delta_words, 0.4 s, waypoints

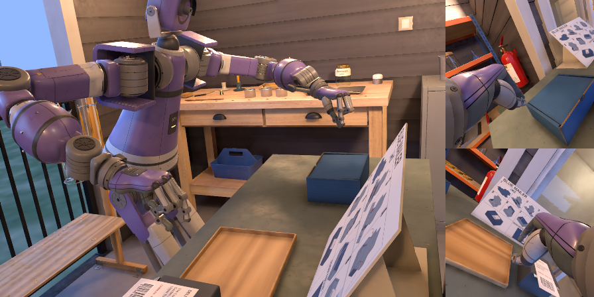R -126 333 683, 42 89 -19, 81 -46 -36, 19, tips 15 23 124, 16 71 125, 6 43 74, -10 40 66. L 334 308 1189, 12 88 -46, -55 45 70, 0, tips 15 -38 125, 17 -50 125, 6 -44 73, -10 -40 65. Base. Camera 468, -3 28 96, 99 11 0

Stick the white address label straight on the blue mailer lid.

R left 59 up 1 near 63 tipaway 0 open 1t500500500i500499500m500500500r500500500 L right 4 near 13 tipaway 6 cw 8 tipright 3t500497499i500498500m500500500r500500500 B500500500
